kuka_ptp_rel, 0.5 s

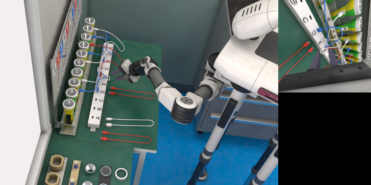R joints -93 107 94 139 127 53 15, 688 158 896, 70 12 -70, 69 12 71, 25. Torso joints 562. Base. Camera 23 1297 2285, 28 -60 -75, -84 -53 12

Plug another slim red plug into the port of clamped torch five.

PTP_REL {A1 9.19, A2 -0.38, A3 0.37, A4 -0.93, A5 -6.14, A6 15.13, A7 51.12}
